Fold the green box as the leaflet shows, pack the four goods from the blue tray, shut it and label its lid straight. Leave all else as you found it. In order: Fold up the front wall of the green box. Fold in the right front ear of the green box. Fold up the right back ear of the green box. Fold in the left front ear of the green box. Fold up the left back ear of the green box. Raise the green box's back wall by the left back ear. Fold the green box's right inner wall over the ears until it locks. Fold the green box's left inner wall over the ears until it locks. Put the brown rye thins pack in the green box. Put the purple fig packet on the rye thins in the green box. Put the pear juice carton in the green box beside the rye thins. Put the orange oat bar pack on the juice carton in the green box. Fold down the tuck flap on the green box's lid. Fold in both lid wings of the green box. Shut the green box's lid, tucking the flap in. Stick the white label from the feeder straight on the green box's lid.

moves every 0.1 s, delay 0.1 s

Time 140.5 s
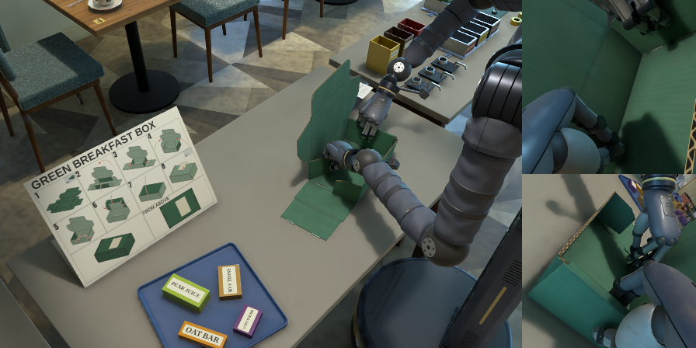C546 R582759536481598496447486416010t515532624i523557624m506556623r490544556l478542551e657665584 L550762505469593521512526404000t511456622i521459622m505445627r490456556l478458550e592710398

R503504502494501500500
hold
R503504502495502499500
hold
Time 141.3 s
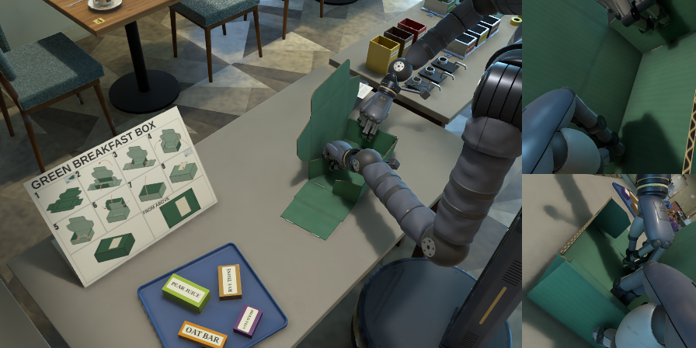C546 R582759536476597491449479417009t516532624i523556623m506556623r490545557l478542551e662669582 L550762505469593521512526404000t511456622i521459622m505445627r490456556l478458550e592710398

R505503501495500513500
R504503501496500510500
R503502500497500506500 Lt508490497
Rt504538478m499486491r500499499
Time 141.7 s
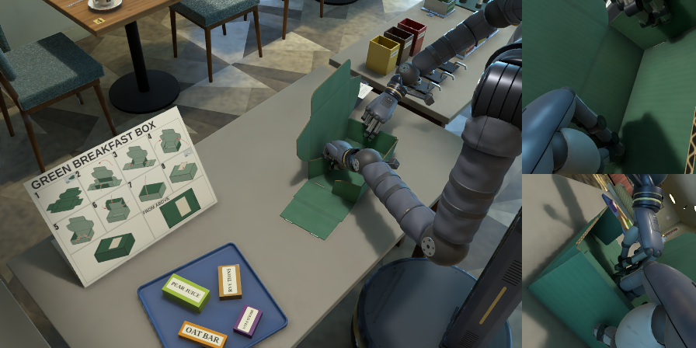C546 R583759537460591488454469417006t517535623i523556623m506556623r490545557l478542551e672676578 L550762505469593521512525404000t511456622i521459622m505445627r490456556l478458550e592710398

hold
Rt503540478i497483493m499483491
hold
hold
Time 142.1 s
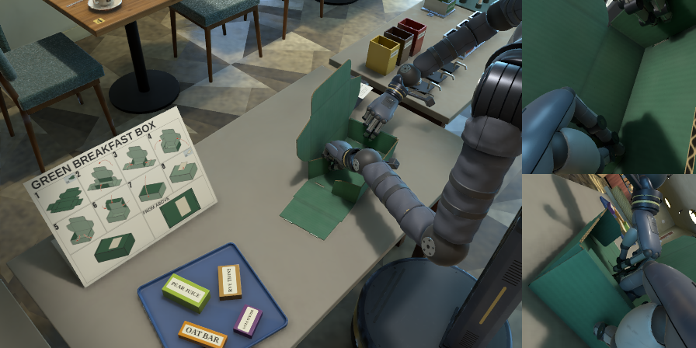C546 R583759537458590487455467417004t517536623i523556623m505556623r490545558l478542551e674677577 L550762505469593521512525404000t511456622i521459622m505445627r490456556l478458550e592710398

R500503499499501497500
R500504499500502494500
R500505498500502492500
R500506499500502491500 Lt509491497
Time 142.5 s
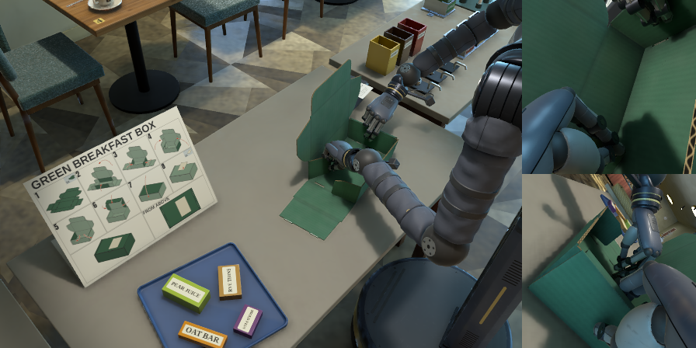C546 R583759536461591488453469418004t516536624i524555624m507555624r490544557l478542551e672675578 L550762505469593520512525404000t511456622i521459622m505445627r490456556l478458550e592710398

R500508499501502491500
R500509499501502491500
R500510499500502490500
R500511500500502489500t506542476m498485490r500499500
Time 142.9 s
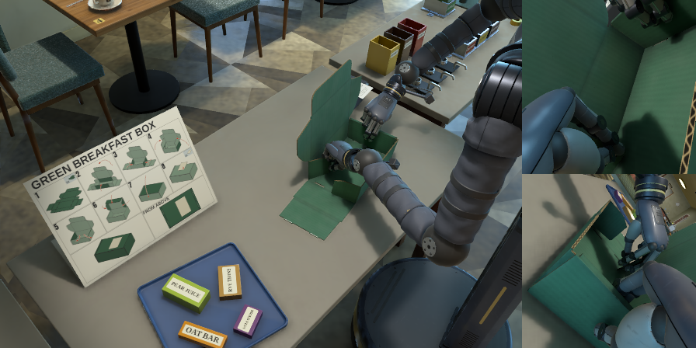C546 R583759536469595493448476418004t515536624i523555624m507555624r490544555l478542550e667671581 L550762505469593520512525404000t511456622i521459622m505445627r490456556l478458550e592710398

R500512500500501490500 Lt510490497
R501512500500501491500
R501513501500501491500
R501513501499501490500
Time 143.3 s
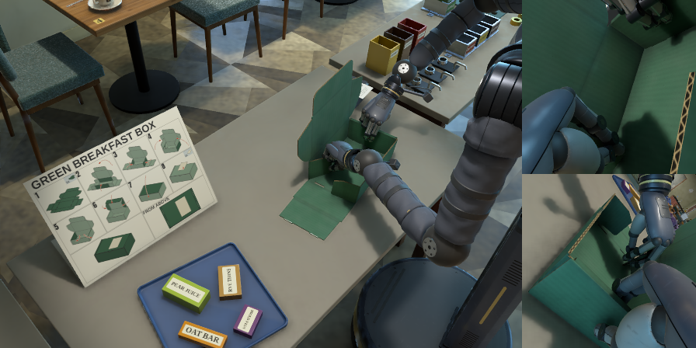C546 R583759536476597497445484418003t515536624i523554624m508554623r490543554l478542550e660665584 L550762505469593521512525404000t511456622i521459622m505445627r490456556l478458550e592710398

R502514501499501490500
R502515501499501491500
R503516501500501490500
R503516501500501490500 Lt511490496
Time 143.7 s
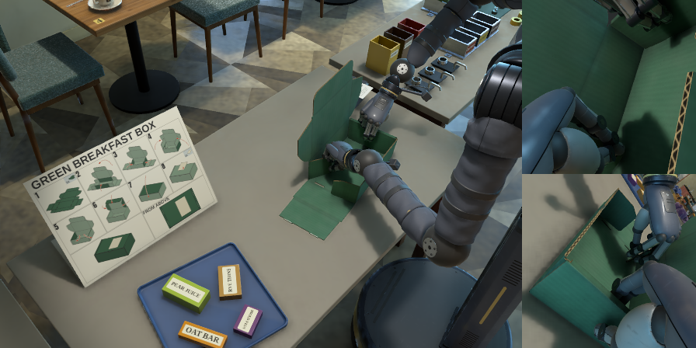C546 R583759536481598500444489418003t515536624i523554624m508554623r490543553l478542550e653660585 L550762504469593521512525404000t511456623i521459622m505445627r490456556l478458550e592710398

R503517501499501490500
R503517501499501491500
R504517502499501492500m497486492
hold
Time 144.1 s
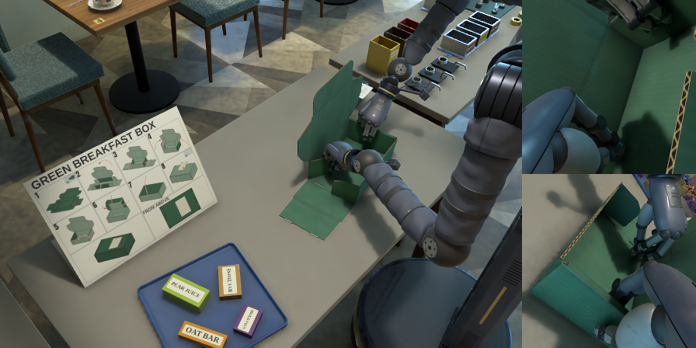C546 R582759536487599505442496418003t515536624i523554624m508554622r490543552l478542550e644654585 L551762504469593520512525404000t511456622i521459622m505445627r490456556l478458550e592710398

hold
R504513502t504532485i497489495m500489495r500500502 L497501498499501497500
R503509502t501512496i499496498m501496498r500500501 L499499494498503496500
R502505502t500499500i500501500m501500500 L499498491497508497500
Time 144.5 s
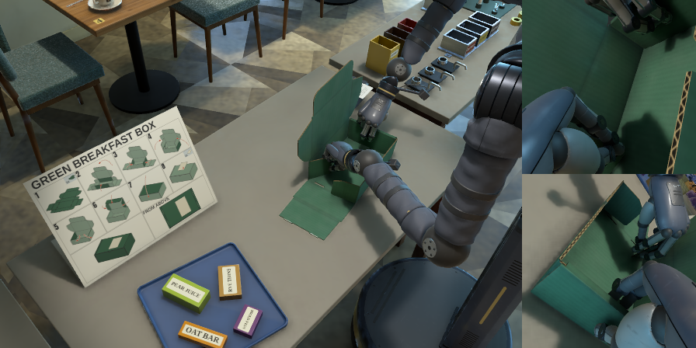C546 R583759536489599505442498418003t515536624i523554624m504554623r490543552l478542550e642653585 L551762504470593520512525404000t511456622i521459622m505445627r490456556l478458550e591710397

R502502502t500498500i501502500m501502500 L498498489495513499500
R502499501t501497500i501503500m500503500 L498498487494515500500t507490496
R501495501498501498500t501496500i500503500m500503500 L498498486494516501500t505490496
R499486500497500500500t500488500i501513500m500514501r500498506l501498503 L497498485494517501500t507490496
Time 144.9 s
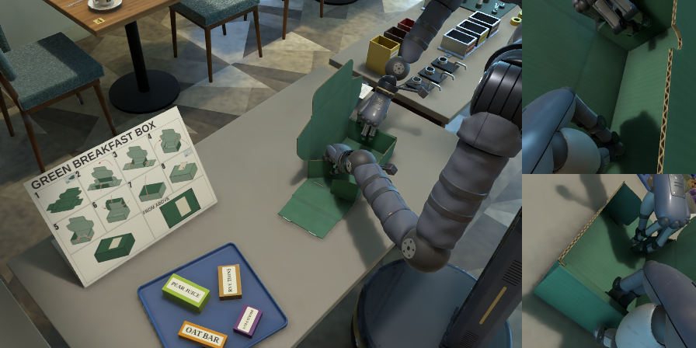C546 R583759536492600504442498419009t515534624i524558624m506557623r490543552l478542550e642652585 L551761499474595519496518402000t511456622i521459622m505444627r490457556l478458550e578705390

R498477499497500502500t500484500i501522500m501524501r500498505l501497505 L496498485494517500500t506492498m501511495
R496470498498499503500i500520500m501521501r500498508l501497505 L496497486494516500500t502498500i500501500m500504499
R494469496498497504500i499508501m501508501r500499504l501499505e511486506 L496495489495514501500t500501500i500499500m500499500
R491479489501491505500m500498501r500500507e500494501 L497490493497511501500t500503500i501497501m499498500
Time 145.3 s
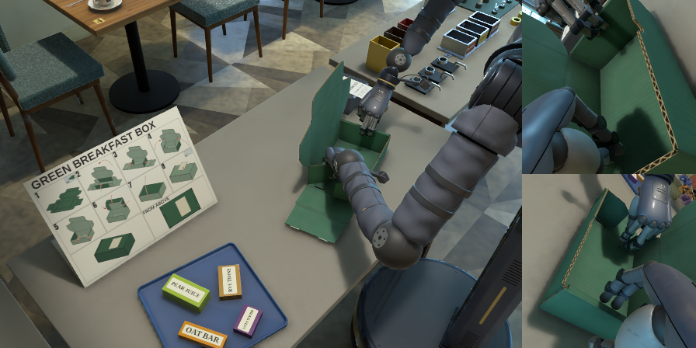C546 R582752536491600501442495419039t515521624i525574625m506576625r490540557l478540554e645647587 L550760494477596517474511404000t511456622i521459622m505445627r490457556l478458550e561695387

R489491483504487505500l500500503 L498485495498508500500t501504500i501495501m499497499
R487498479506485505500i500498500m500498500l500500502 L498477496497508499500t501505500i501493501m499496499
R486503480507485505500i500499500 L497471497496509498500t504511502i502481503m500492499r500502503l500501503
R487512482506486504500 L497469497495509497500t505510502i503481503m501494499r500501503
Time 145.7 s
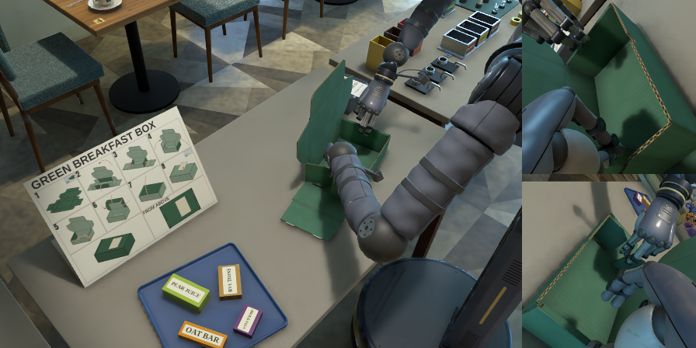C546 R578744531483599502455494411046t515516624i524578626m506578626r491540565l479539559e640644586 L549755491478596516460506409000t509459622i521460622m504442627r490457556l478458550e553688386

R491523484505489503500r500500501 L497471497496508497500t504508502i502483502m502496499r500502506l501502506
R495533490503494502500 L499481499497504498500t502504501i501491501m502499499r500501503l500501503
R498538496501498501500
R500536499 L501500500500500500500t501501500r500500502l500500502
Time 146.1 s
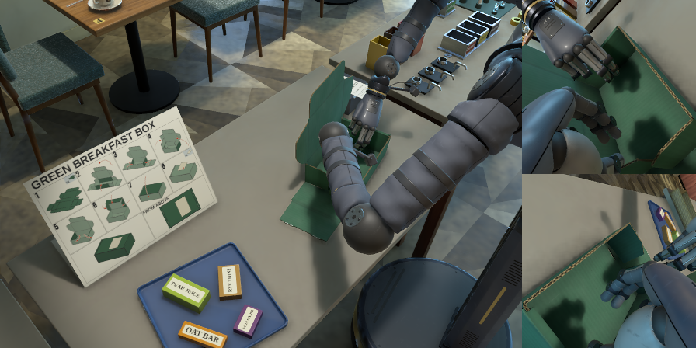C546 R572753524477597507472500404046t515516624i524577625m506577625r491540566l479539560e631651581 L548742489483598512449502414018t514469624i524438625m506435626r490459561l478460556e546682386

R500530499 L500501500r500500503
R500522499 Lm500501500r500500502
R500515500 Lr500500502l501500502
R500515502
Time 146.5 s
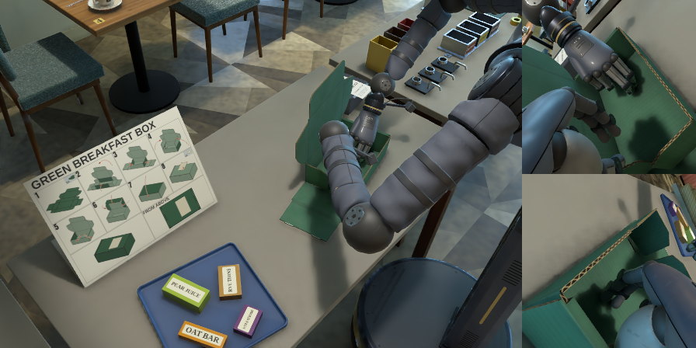C546 R572765523477597506473500404045t515516624i523576625m506577625r491540566l479539560e633663577 L548742489483598512449502414020t515470624i524436625m506435625r490459564l478460558e546682386

R501519503i501503501
R501520505i501505502 Lr500501501
Rt500501501i501506502
Ri502507502
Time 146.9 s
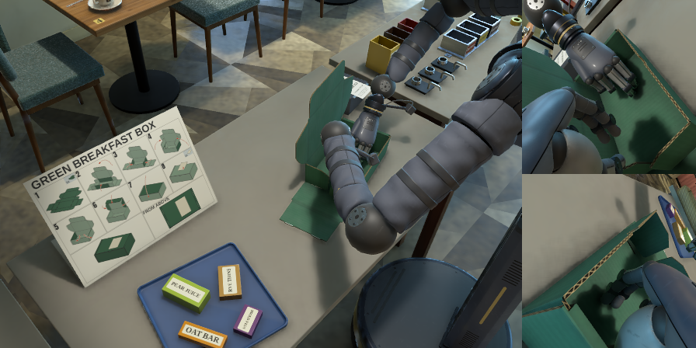C546 R572766522476597505473498404045t515515624i523573624m506577625r491540566l479539560e635666576 L549741489483598512449502414019t515470624i524436625m506436625r490459565l479461559e546682386

Rt501502501i502508502
Ri502509503
Ri502509503
Ri502510503 L496500503
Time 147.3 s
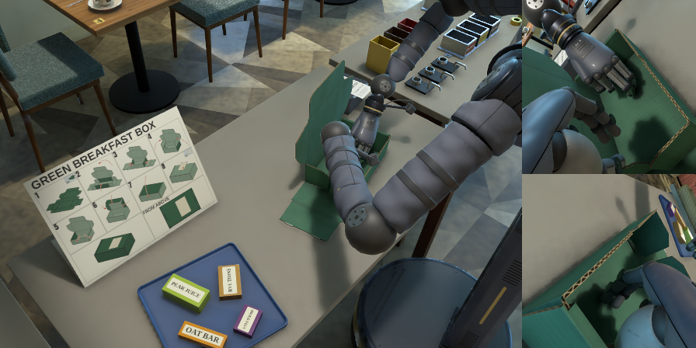C546 R572766522476597505472499404044t515516624i523574624m506577625r491540566l479539560e634665576 L549741489483598512449502414019t515470624i524436625m506436625r490460566l479461559e546682386

Ri502511502
Ri503512502 L496501503
Ri503513502
Ri503513502
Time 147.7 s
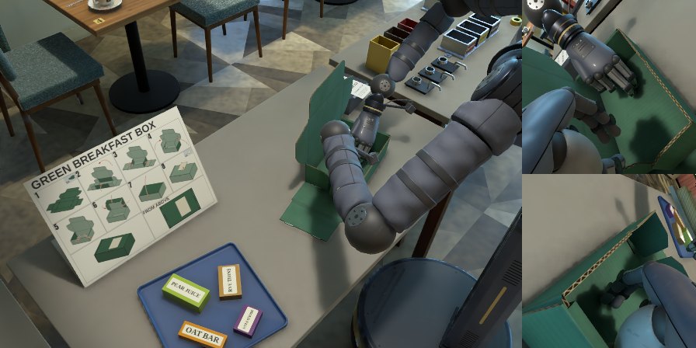C546 R572766522476597505473498404044t515516624i523574625m506577625r491540566l479539560e635666576 L549741489483598512449502414019t515470624i524436625m506436625r490460566l479461559e546682387

Ri503514502
Ri503515502 Lt500502501i500497501
Lt500510502i499487503m499507494
Ri503516501 Lt500524502i497473502m499519477
Lt500534499i494466498m499518462
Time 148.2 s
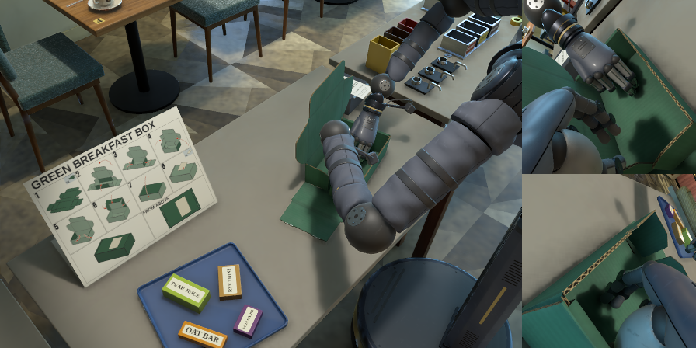C546 R572766522476597504473498404044t515517625i523574625m506577625r491540566l479539560e635666576 L549741489483598512449502414024t515473625i524432627m506438624r490460566l479461559e546682387

Ri503517501 Lt501532497i495472496m501510461
Rt499499500 Li494484496m501502473
Rt499498500i503517501 Lm501500488
Lm500501495
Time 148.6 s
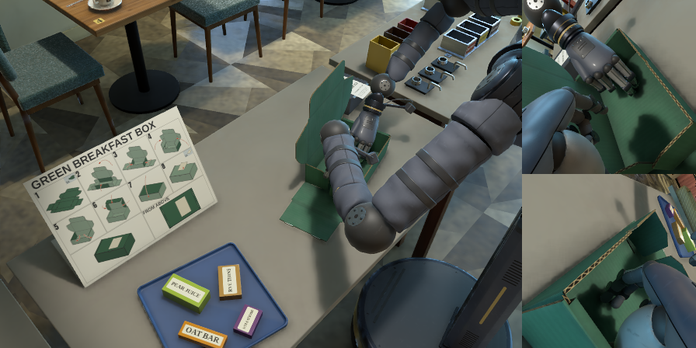C546 R572766523476597504473498404043t515518624i524575625m506577625r491540566l479539560e635666576 L549741489483598512449502414070t515510624i517395624m506456579r490460566l479461559e546682387

Ri503518501
L492501496499501498500t500488501i500508502
Rt499497501i503519501 L484501487499503495500t500484501i500512502
L476502479498504493500t500486498i500512501
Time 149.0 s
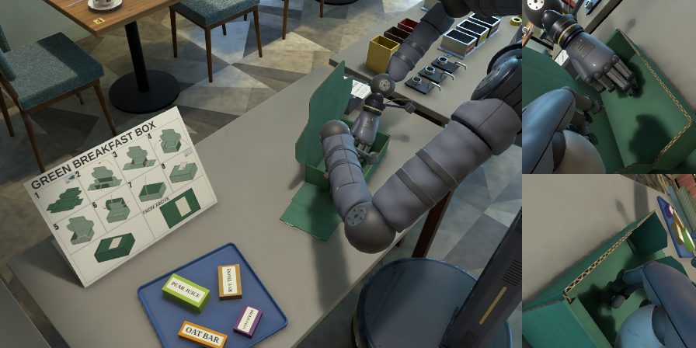C546 R572766523476597504473497404043t515518624i523575625m506577625r491540566l479539560e636666576 L548741489484598512448502414069t516510624i515396624m506457575r490460566l479461559e546682386

L472503474498505492500t500490493i500512494
Rt499496501 L472507473498505492500t500488485i500511489
Ri503519501 L472514473499504492500t500490485i501512483
Rt499495500i504520501 L474523474499503494500t500495491i501510488
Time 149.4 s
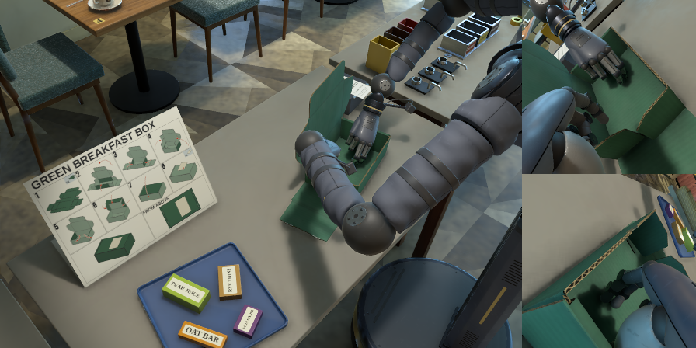C546 R572766523476597504473498404043t515518625i523575625m506577625r491540566l479539560e635666577 L540741479493599511444505418044t516493620i515413623m506457574r490460566l479461559e544676382

L476531475499502495500t500495495i500503493
Rt499494500 L477536476499501496500t500499500i500499500
L478538476499500496500t500496499i500502499m500500499
Ri503521500 L479536477499500497500t500499499i500502499m501500500
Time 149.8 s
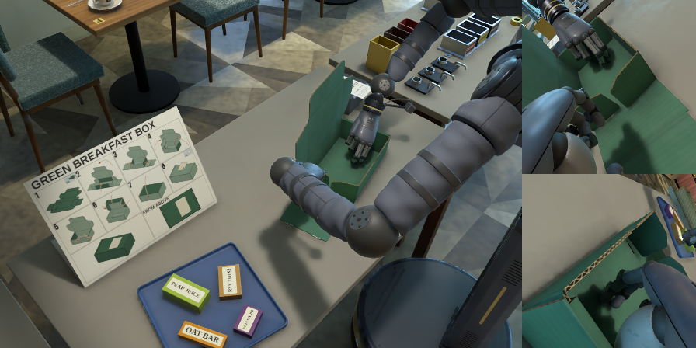C546 R572766523476597504473497404045t515516624i524575625m506577625r491540566l479539560e636666576 L529753466503600509441509420029t516483607i516422608m506457574r490460566l479461559e545678381

L482532480499500498500t500496498m500500499
Ri503522500 L487523487499500498500t500500499m500500501
L493511495
hold
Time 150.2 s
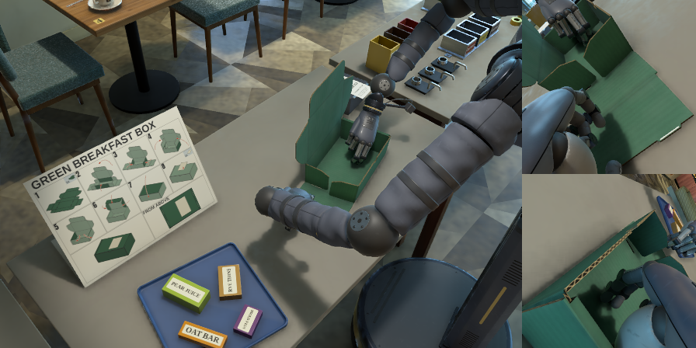C546 R572766523476597504473497404045t514517624i524576625m506577625r491540566l479539560e636666577 L523766457507599509442511420025t516480606i516424607m506457574r490460566l479461559e547683385

L497502501
Ri503522500
hold
Rt501495500
hold
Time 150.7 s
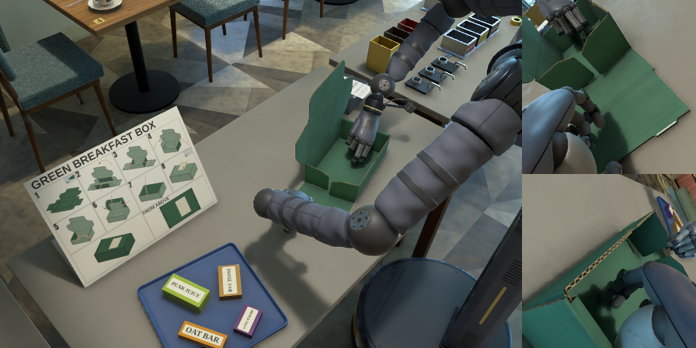C546 R572766523476597504473497404045t514517624i523576625m506577625r491540566l479539560e636666576 L523767457507599508442511420026t516482606i516424607m506457575r490460566l479461559e547683386

hold
Rt501495501 L498502500
hold
Ri504523500
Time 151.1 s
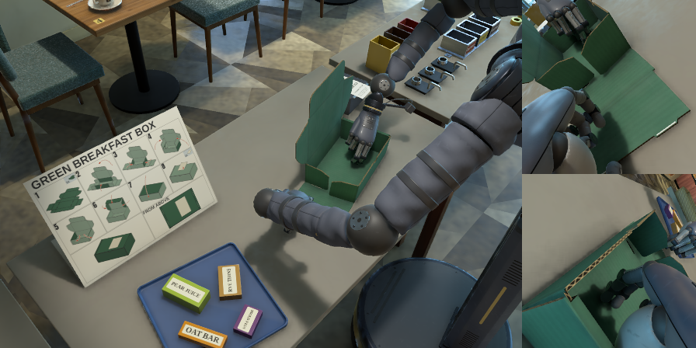C546 R572766523476597504473497404045t514517624i524576625m506577625r491540566l479539560e636667576 L523767457506599508442510420026t516482606i516424607m506457575r490460566l479461559e547683386

hold
L497504501
Rt501494501 L501511500
L504517499
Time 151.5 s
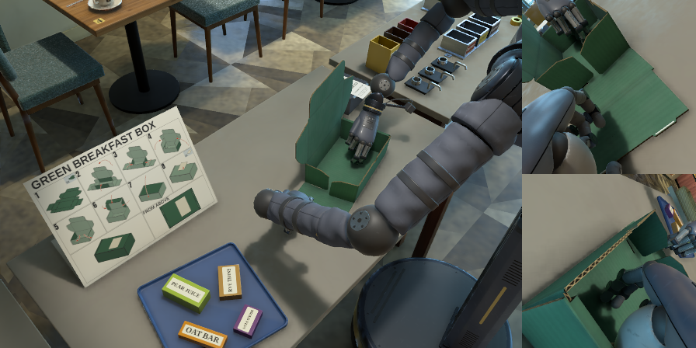C546 R572766523476597504473497404045t515517624i524576625m506577625r491540566l479539560e636666576 L523767457506599508442510420026t516482606i516424607m506457575r490460566l479461559e547683386

Ri503522500 L503514499
L500508500
L500505502t501500500
Rt502493500 L501505505
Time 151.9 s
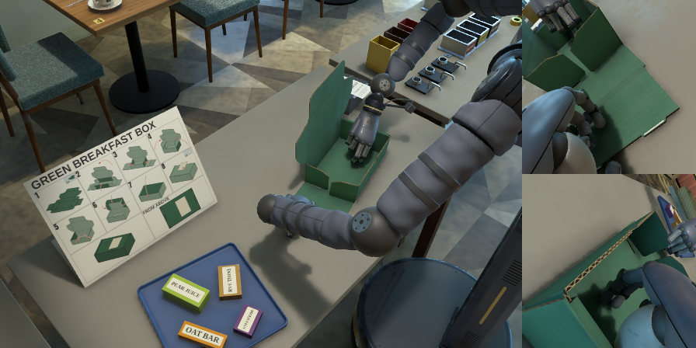C546 R572766523476597505473498404044t515517625i524576625m506577625r491540566l479539560e635666576 L524771456506599508442510419026t515481606i516424607m506457575r490460566l479461559e549685386

L503505507t501500501
L504505509t501500501
L504505509
L503505508
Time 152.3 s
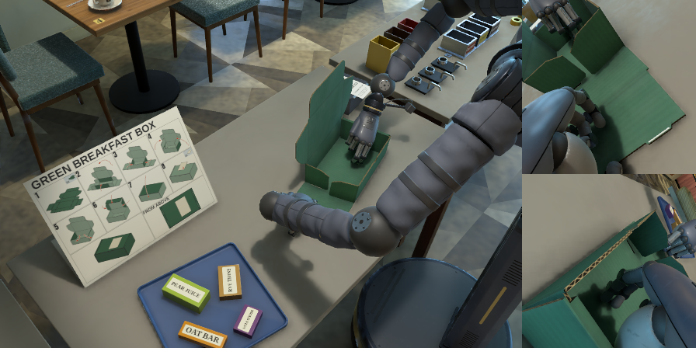C546 R572766523476597504473497404045t515517624i524576625m506577625r491540566l479539560e636666576 L526771458506600508442510419027t516482606i516424607m506457575r490460566l479461559e549685387

L503505507
L503504506t500498500
hold
L503503505t499496499
hold
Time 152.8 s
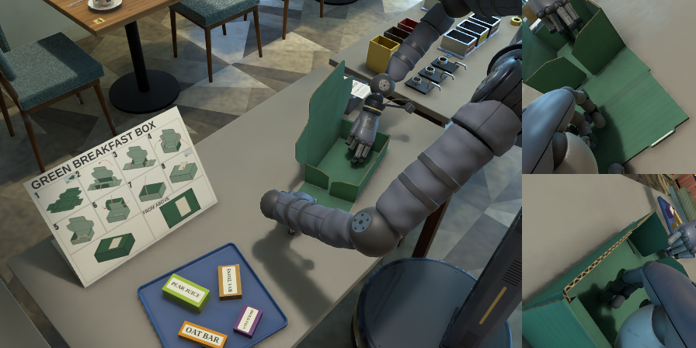C546 R572766523476597504473498404045t515516624i524575625m506577625r491540566l479539560e636666576 L526770459505600508442509419029t517484607i516424607m506457575r490460566l479461559e549685387

Rt502494501 L502501505t500495499
R501520502 L502498505
L502494505t500494498
L502491506
L503489507t500493497
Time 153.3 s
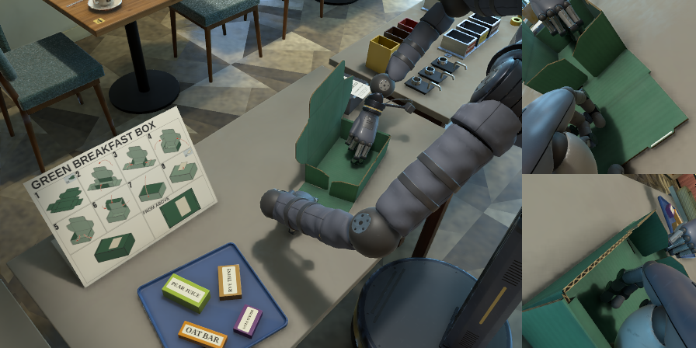C546 R572766523476597505473498404045t515516624i524575625m506577625r491540566l479539560e635666577 L526769459506600508442510419029t516484608i516424607m506457575r490460566l479461559e549684386

Ri502523500 L504487509
L504486511t500497498i500504500e495492495
L506486514t500499499
L507486515t499500500i501505500
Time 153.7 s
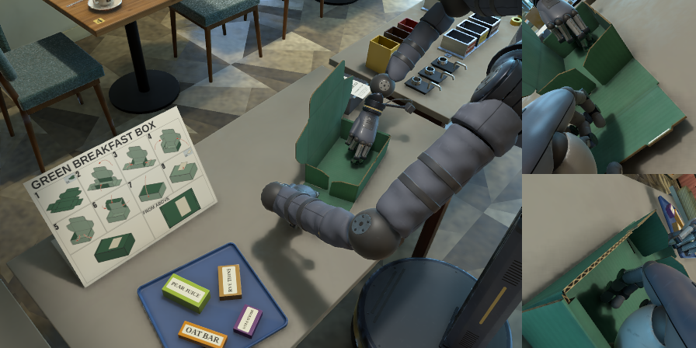C546 R572766523476597505473498404045t515516625i523575625m506577625r491540566l479539560e635666577 L527763460506599508442510419027t516482606i516425607m506457575r490460566l479461559e547681383

L509486517t500499500i501505500
Rt503494500 L510487519t500499500
L511489521i500504501
L511492522t499499500i500504501
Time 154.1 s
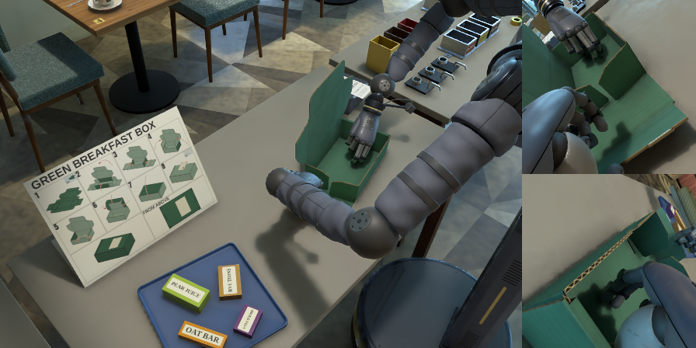C546 R572766522476597505473498404045t515516624i523575625m506577625r491540566l479539560e635666577 L530756465506600508442510419025t517484607i517431607m506457575r490460566l479461559e546679382

L512496523i500505500
L511500521i500505500
Rt503494501 L506506514i501506500
L502511507i501505500
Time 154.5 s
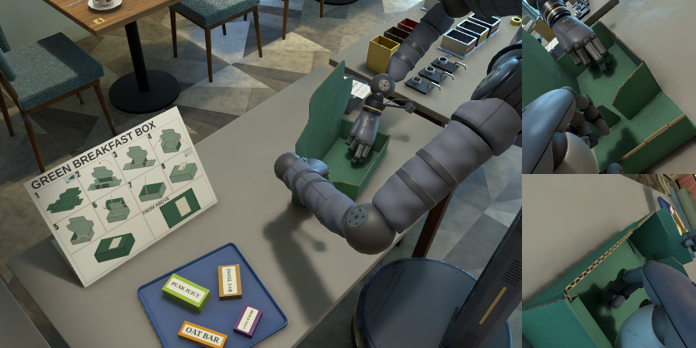C546 R572766523476597504473498404045t515516624i523576624m506577625r491540566l479539560e636666576 L535752473506599508442510419022t516483607i518436608m506457575r490460566l479461559e545680385

L498514502i501506500
Ri503522501 L497514499i500506500
L495510498i500505500
Rt504493501 L494506498i501506499
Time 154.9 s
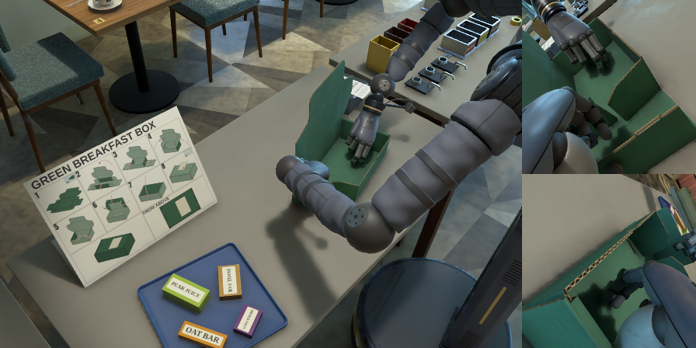C546 R572766523476597505473498404045t515517624i523576625m506577625r491540566l479539560e635666577 L536757474506599508442511420019t516483607i519443608m506457575r490460566l479461559e546683387

Ri503522500 L494503498t501496499i501502498m500500499
L494503498t501490498i501506496m500500497r500500498l500500499
Ri503523500 L494503497t501484496i502509493r500500497l500500497
Rt503496500 L494503497t501483495i502512492m500500497
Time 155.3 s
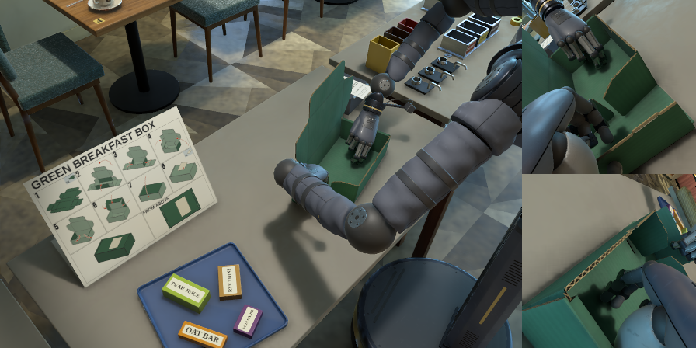C546 R572766523476597504473498404047t515514625i524576625m506577625r491540566l479539560e635666577 L535758472506599508442511420012t517479606i519448606m506457574r490460565l479461559e546683387

Rt503498500 L494502498i502508495m500500497r500500497l501500498
Rt502498500 L495502499t502484493i502511495m500500497r500500497l501499498
Rt502499500 L495502499t502485492m500500497l501499498
Rt502500500 L496502500i503513492m500500497r500500497l500500498
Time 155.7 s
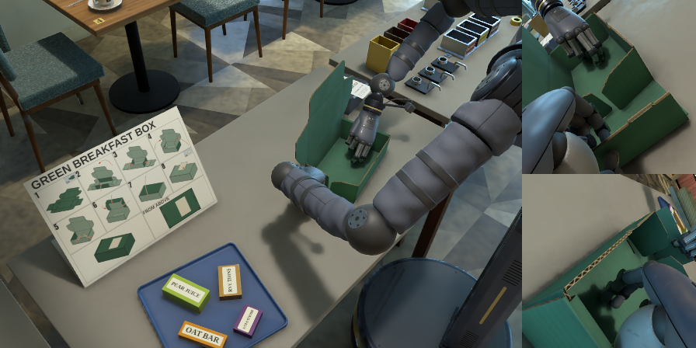C546 R572766523476597504473498404048t516513625i524576625m506577625r491540566l479539560e636666577 L533758470506599508442510420000t517469607i520454604m506457569r490459562l479460556e546682386

L496503500t501486490i503514490m500500497r500500497l500500498
Rt502500500i503523499 Lm500500497l500500498
Rt502501500 Lm500500497r500499497l500499498
hold
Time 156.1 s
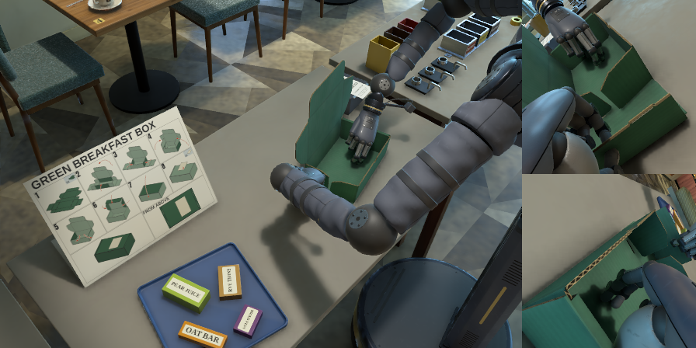C546 R572766523476597504473497404048t515514624i524577625m506577625r491540566l479539560e636666577 L533758469507599508442511419000t518468608i520454605m506457566r490460559l479460553e546682385

Rt501502500i501511501m500499500 L497501502
Rt500508499i500500501m500496499r500500499l500500499 L496497501499497500500m500499499r499499499l500499499
Rt501514498i500495500m500494498r500500497l501500497 L496491500500494500500
Rt501517498i500493500m500494498 L497486501500494500500
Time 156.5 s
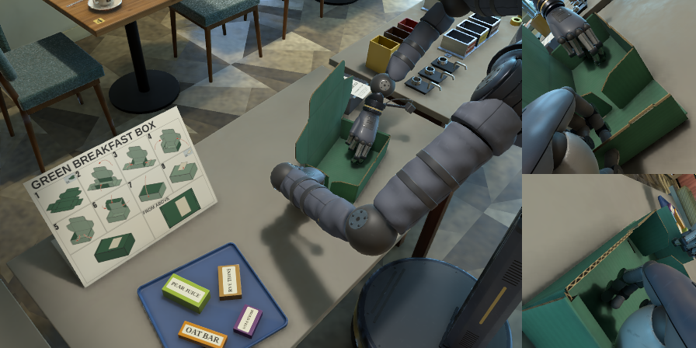C546 R572766523476597505473498404048t515513624i523576624m506576625r491540566l478539559e635666577 L533757469506599508443510419000t518468608i520454605m506456564r490458557l478459552e546682385

Rm500497499r500500497l501501497 L499483504
Rt503508500i500498502m500501501r500500497l501500497 L501480507
Rt502501500i501501502m500503501l500500498 L503478511e493490498
Rt502498501i501503502m500503501r499500497l500500498 L505479514
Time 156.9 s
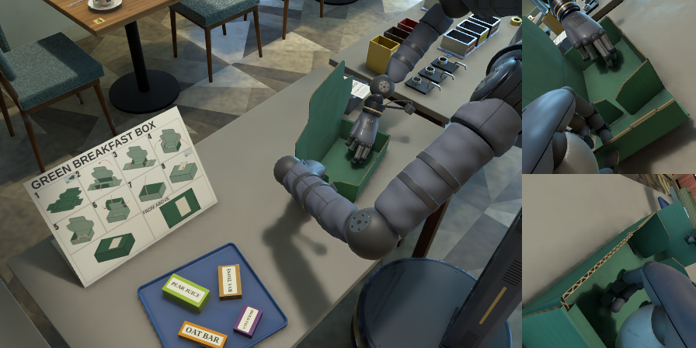C546 R572766521476597504473498404032t513525623i523572623m506571623r491540563l479540556e635666576 L533751470506599509447511416000t517468608i520454605m506456563r490458556l478458551e546678381

Rt502496501m500503501r499501498 L506480516
Ri501504502l500501499 L507482518i503515488m500499499r500499499
Rt502495501m500502500r500501501l500501501 L508483520
Rt502494501r500501502l500500502 L509486521
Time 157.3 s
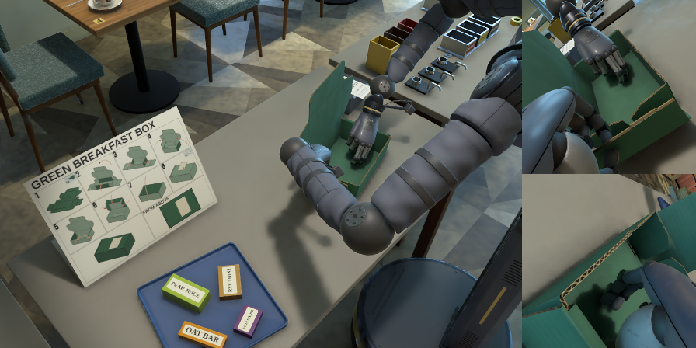C546 R572766521476597504473497404034t513525623i523572623m506575625r490540559l479540554e635666576 L537741476506599509447510416000t517467608i520454606m506455563r490458556l478458551e543676382

Ri501505502m500501500r500500503 L509489521
Rl500499502 L509492521
Rt502493501r500500502 L508494519500499500500i504515486
Rl501500502
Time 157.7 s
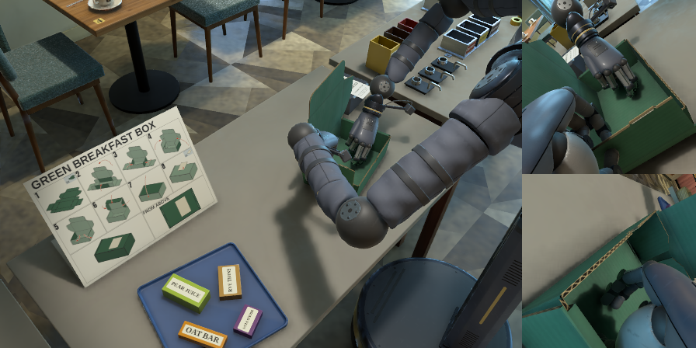C546 R572766521476597504473497404034t513524623i523572623m506576625r490541562l478540556e635666576 L542737484506599509447510416000t517467609i520454607m506455562r490457556l478458551e542678387

L497498502
Rr500500501 L491500492
L487502484
L485505481
